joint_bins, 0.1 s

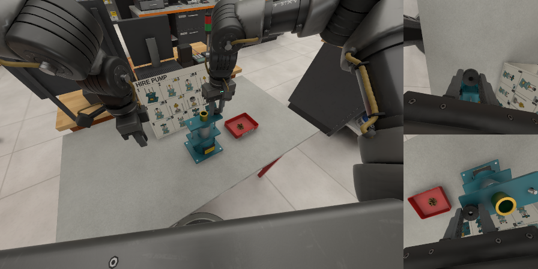R joints 117 14 -111 98 -72 24 156, 525 -112 230, 0 0 -100, -30 95 0, 30. L joints 125 24 -105 131 -69 24 122, 394 152 258, 0 1 -100, 97 26 0, 30. Torso joints 717. Base. Head -6 53. Camera 124 -8 605, 60 -7 -79, -11 -99 0

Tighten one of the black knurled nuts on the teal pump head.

128 128 128 128 128 128 129 102 128 128 128 128 128 128 128 43 128 128 128 128 128 128
